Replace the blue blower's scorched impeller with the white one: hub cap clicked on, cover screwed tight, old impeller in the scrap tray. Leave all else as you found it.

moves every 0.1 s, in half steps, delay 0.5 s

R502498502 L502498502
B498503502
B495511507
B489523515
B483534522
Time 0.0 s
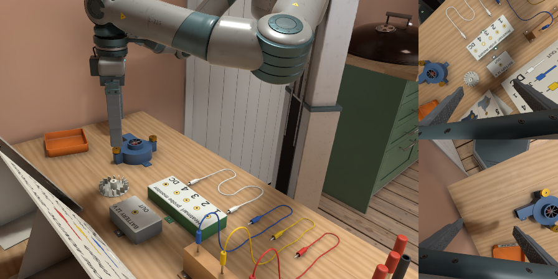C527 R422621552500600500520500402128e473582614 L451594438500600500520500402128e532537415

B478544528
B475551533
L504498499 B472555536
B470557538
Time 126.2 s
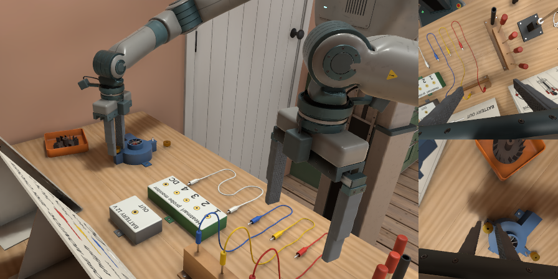C527 R434640494500600501522499598036e479548563 L539594364500600500546500411128e623537363

hold
hold
hold
hold
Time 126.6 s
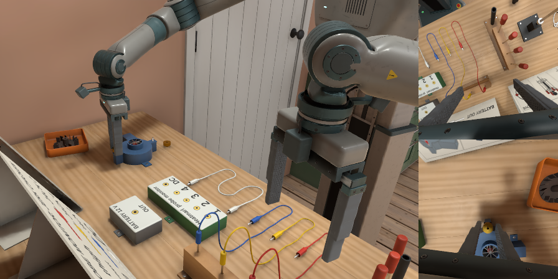C527 R434640494500600500446500584036e478545562 L539594364500600500546500411128e623537363

R502498504500548500500
R502498504500596500500
R502498504498634500500e503510494
R502498504498646500500
R502498504500650500500
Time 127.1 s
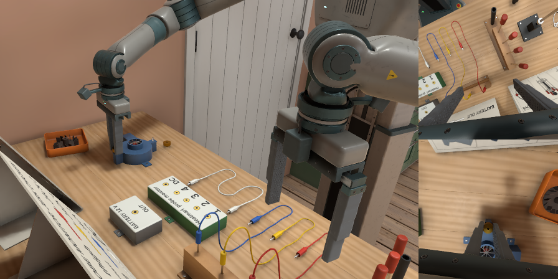C527 R434640494500600500438500578023e478545562 L539594364500600500546500411128e623537363

R502498502500652500500
R502498502500652500500
R502498502500652500500
R502498502498652500500
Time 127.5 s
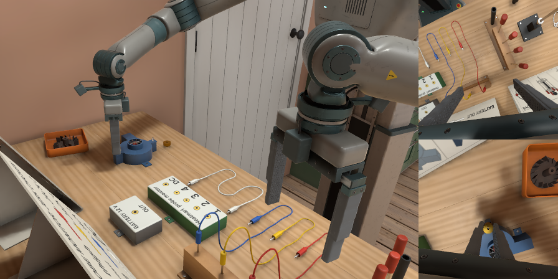C527 R434640494500600500484500599023e478546563 L538594364500600500546500411128e623537363

R502498502498652500500e507516491
R502498502500652500500
R502498502500652500500
R500498502500652500500
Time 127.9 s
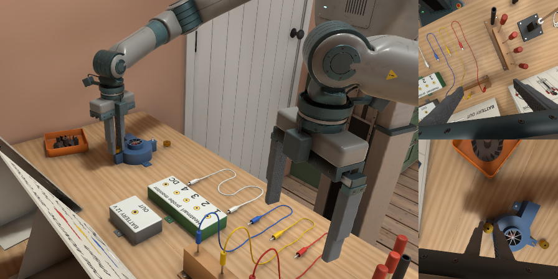C527 R434640494500600500572500569023e480550563 L539594364500600500546500411128e623537363

R500498502500652500500
R500498502500652500500
R500498502500652500500e513518488
R500498502500652500500
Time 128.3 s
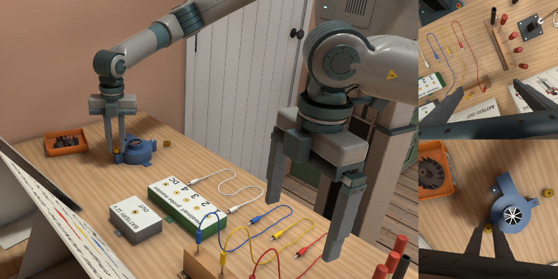C527 R434640494500600500600500491023e481552563 L539594364500600500546500411128e623537363

R500498502500652502500
R500498502500652502500
R500498502500652500500
R500498502500652500500e516520482
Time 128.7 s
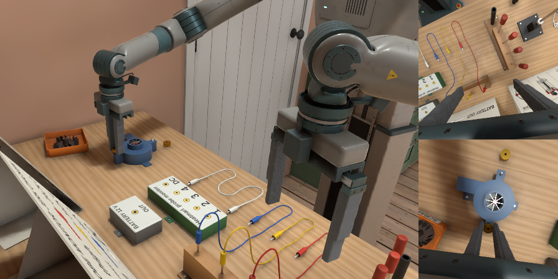C527 R434640494500600500558500418023e484556562 L539594364500600500546500411128e623537363

R500500502500652500500
R500500502500652500500
R501500504500652500500
R501500504500652500500e519520477
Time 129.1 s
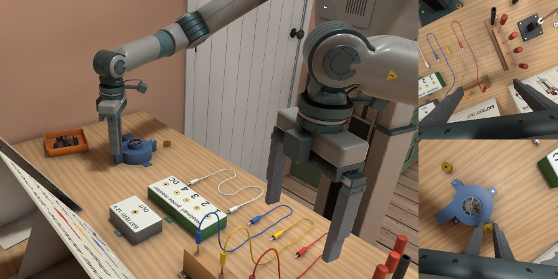C527 R434640494500600500487500401023e485559561 L539594364500600500546500411128e623537363

R501500504500644500500
R501500504500604500500
R501500504500558500513
hold
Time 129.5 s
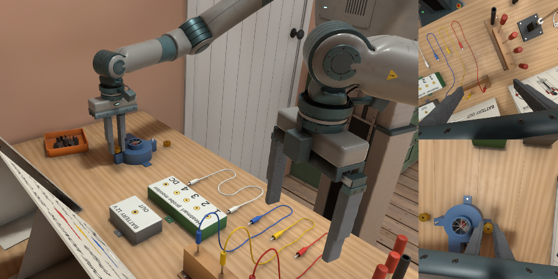C527 R434640494500600500416500445023e488563559 L539594364500600500546500411128e623537363

hold
hold
hold
hold
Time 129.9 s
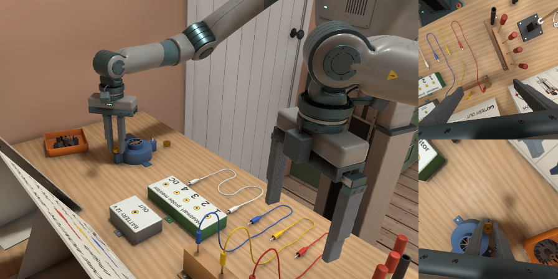C527 R434640494500600500401500515023e492567557 L539594364500600500546500411128e623537363

hold
R502496502500452500500
R502498502500404500500
R500496502500366500500e477472509
R501498504500354500500
R501498504500350500500
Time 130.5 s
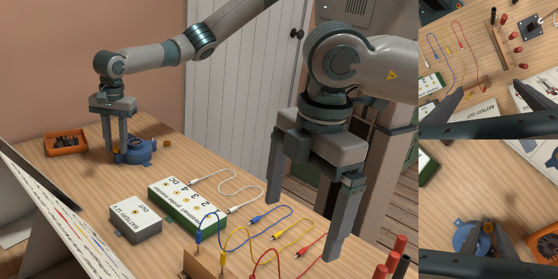C527 R434640494500600500402500521036e492567557 L539594364500600500546500411128e623537363

R501498504500348500500
R502498502500348500500
R502496502500348498500e480470503
R502498502500350498500
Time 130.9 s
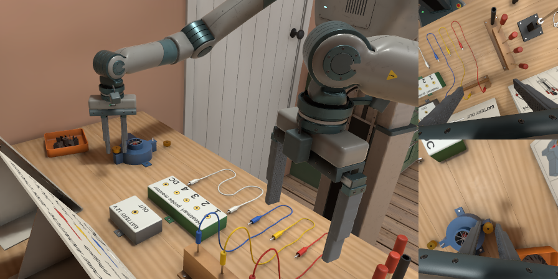C527 R434640494500600500408500460036e489564559 L539594364500600500546500411128e623537363

R501498504500350498500
R500498502500348500500
R502498504500348500500
R502496502500348500500e484470500
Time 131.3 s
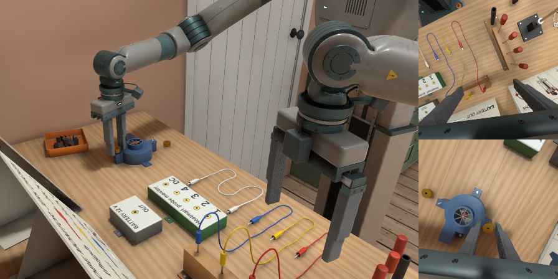C527 R434640494500600500470500404036e487561561 L539594364500600500546500411128e623537363

R502496504500348498500
R501496504500348500500
R500498502500348500500
R502498502500348500500
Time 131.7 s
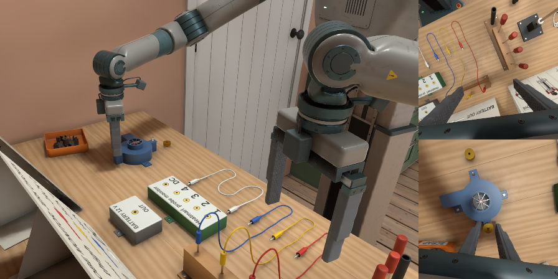C527 R434640494500600500543500410036e484558561 L539594364500600500546500411128e623537363

R502498502500348498500
R502498504500350498500
R501498504500350500500
R500496502498348500500e489478493
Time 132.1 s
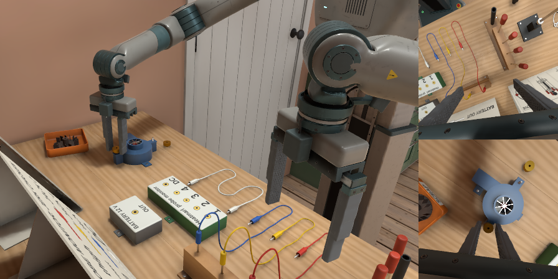C527 R434640494500600500599500485036e481553563 L539594364500600500546500411128e623537363

R500498502498348500500
R502498504500348500500
R500498502500348500500
R502496502500348500500
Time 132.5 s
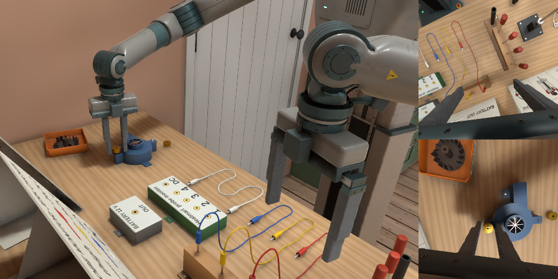C527 R434640494500600501576499564036e480550563 L539594364500600500546500411128e623537363

R502498502500356500500
R502498502500396500500
R500498502500442500464
hold
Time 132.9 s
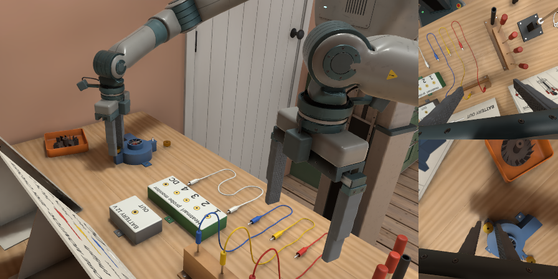C527 R434640494500600500501500600036e478547563 L539594364500600500546500411128e623537363

hold
hold
hold
hold
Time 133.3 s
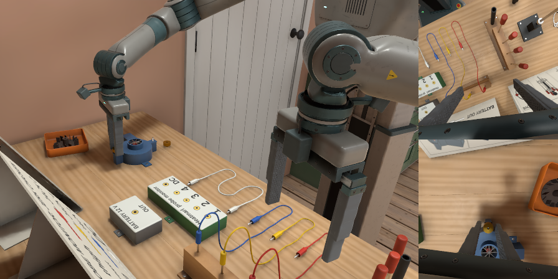C527 R434640494500600501442499582033e478545563 L539594364500600500546500411128e623537363

R502498502498548500500e499500494
R502498502498596500500
R502498502498634500500
R502498502500646500500
R502498502500650500500
R502498502498652500500
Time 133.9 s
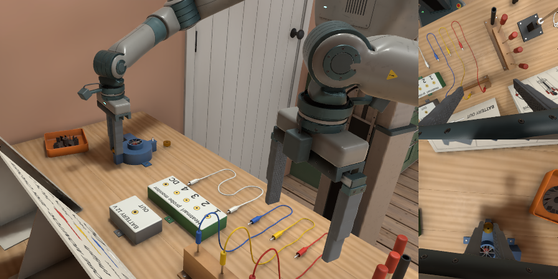C527 R434640494500600501438499578023e478545562 L539594364500600500546500411128e623537363

R502498502498652500500e507514493
R502498502498652500500
R502498502500652500500
R502498502500652500500
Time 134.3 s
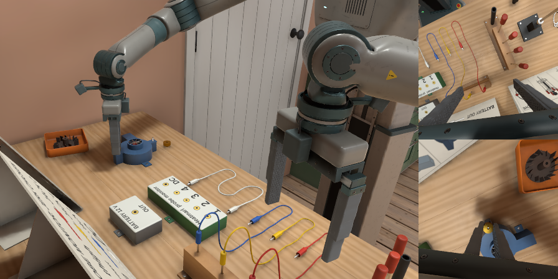C527 R434640494500600500505500600023e479547563 L538594364500600500546500411128e623537363

R502498502498652500500
R502498502498652500500
R500498502498652500500e511518491
R500498502500652500500
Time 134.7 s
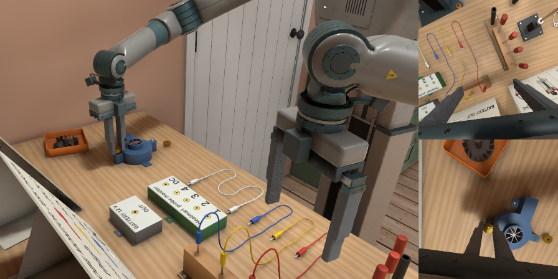C527 R434640494500600500579500561023e480550563 L539594364500600500546500411128e623537363

R500498502500652500500
R500498502500652500500
R500498502500652500500
R500498502500652500500e514520486
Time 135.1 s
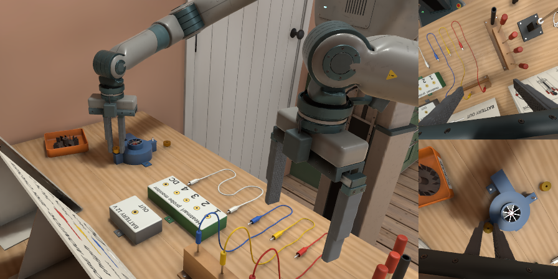C527 R434640494500600500600500491023e481553563 L539594364500600500546500411128e623537363

R500498502500652500500
R500498502500652502500
R500498502500652502500
R500498502500652500500e516520482
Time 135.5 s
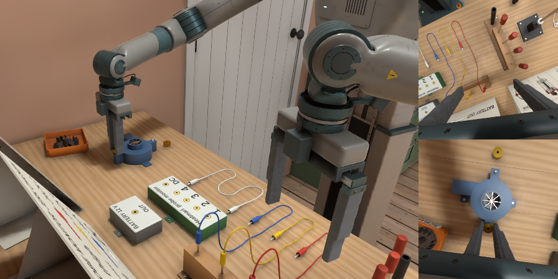C527 R434640494500600500558500418023e484556562 L539594364500600500546500411128e623537363

R500498502500652500500
R500498502500652500500
R500498502500652500500
R500498502500644500500e517518478
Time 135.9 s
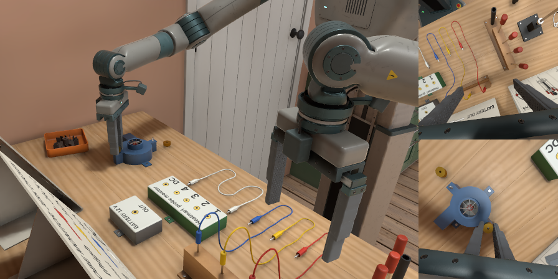C527 R434640494500600500476500403023e486560561 L539594364500600500546500411128e623537363

R501498504500604500500
R501498504500558500513
hold
hold
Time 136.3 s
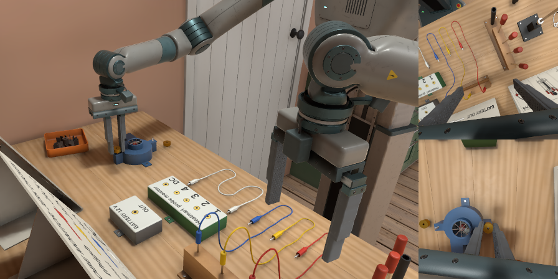C527 R434640494500600500406500465023e490565558 L539594364500600500546500411128e623537363

hold
hold
hold
hold
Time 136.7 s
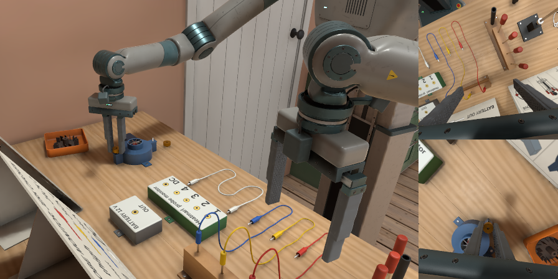C527 R434640494500600500402500518036e492567557 L539594364500600500546500411128e623537363

R502498502500452500500
R502498502500404500500
R500498502500366500500
R500498502498354500500e477470509
R500498502498350500500
R501498504500348500500
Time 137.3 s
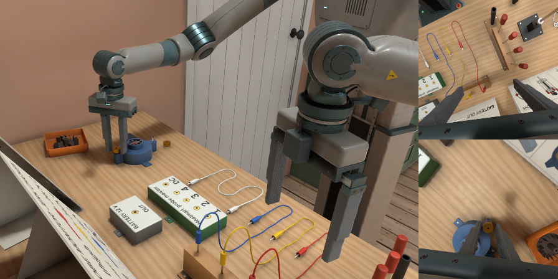C527 R434640494500600500401500516036e492567557 L539594364500600500546500411128e623537363

R502498504500348500500
R502496502500348500500
R502498504500348498500
R500498502500348498500e482470498
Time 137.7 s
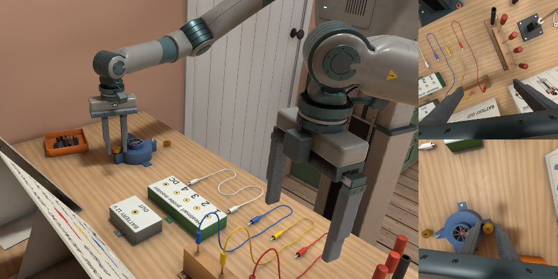C527 R434640494500600500419500442036e488563559 L539594364500600500546500411128e623537363

R500498502500348500500
R502498504500350500500
R502496504500350500500
R502498504500348500500
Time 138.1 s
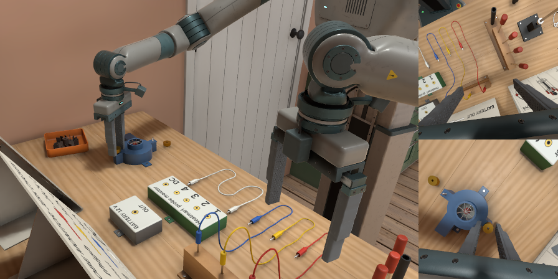C527 R434640494500600500491500400036e486559561 L539594364500600500546500411128e623537363

R500496502500348500500
R500498502500348500500e485474492
R502498502500348498500
R500498502500348500500
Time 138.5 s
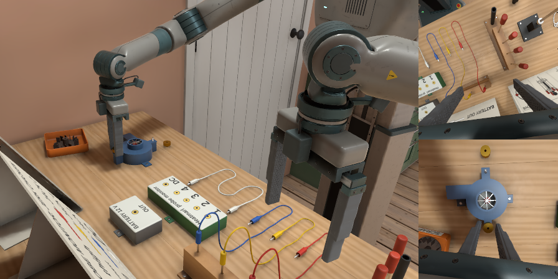C527 R434640494500600500570500428036e483555562 L539594364500600500546500411128e623537363

R501496504500348500500
R501498504500350500500
R501496504500350500500
R502498502500348500500
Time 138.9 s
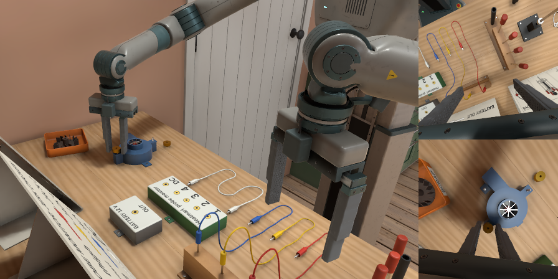C527 R434640494500600500600500506036e481552563 L539594364500600500546500411128e623537363

R502498502500348500500e491480491
R502498502500348498500
R500496502500348500500
R502498504500356498500
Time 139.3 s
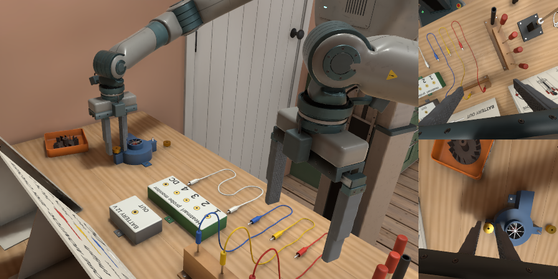C527 R434640494500600500569500572036e480549563 L539594364500600500546500411128e623537363

R500498502498396500500
R502498502498442500464
hold
R502498502500494500500
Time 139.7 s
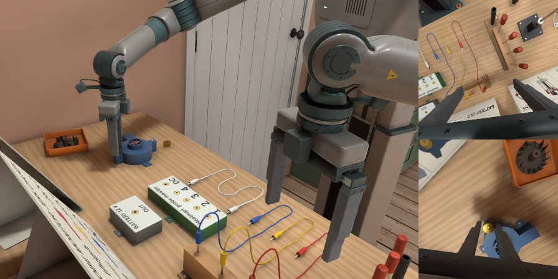C527 R434640494500600501480499598036e478546562 L539594364500600500546500411128e623537363

hold
hold
hold
hold
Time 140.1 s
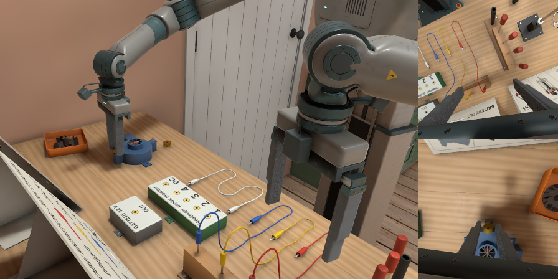C527 R434640494500600500439500579036e477545563 L539594364500600500546500411128e623537363

hold
R502498502500548500500
R502498502500596500500
R502498502500634500500e505508489
R502498502500646500500
R502498502500650500500
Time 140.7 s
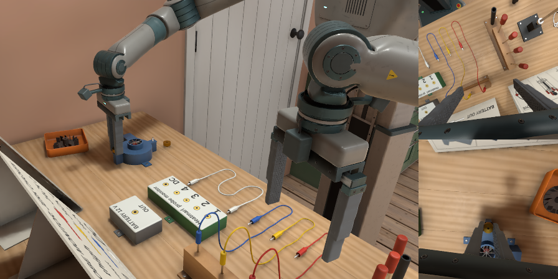C527 R434640494500600500438500579023e477545563 L539594364500600500546500411128e623537363

R500498502500650500500
R500498502500652500500
R500498502500652500500
R500498502500652500500
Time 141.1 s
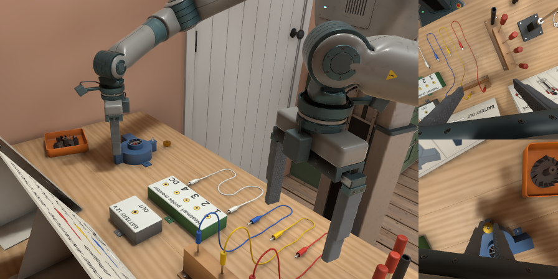C527 R434640494500600500495500600023e478546563 L538594364500600500546500411128e623537363

R500498502500652500500e511516493
R500498502500652500500
R502498502500652500500
R502498502500652500500
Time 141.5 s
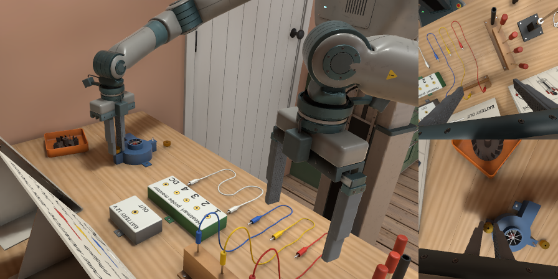C527 R434640494500600500564500577023e479548563 L539594364500600500546500411128e623537363

R502498502500652500500e511518491
R502498502500652500500
R502498502500652500500
R502498502500652500500
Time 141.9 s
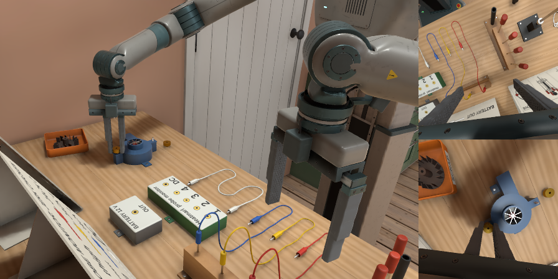C527 R434640494500600500600500502023e481552563 L539594364500600500546500411128e623537363

R502498502500652500500
R500498502500652500500e514518484
R500498502500652500500
R500498502500652500500
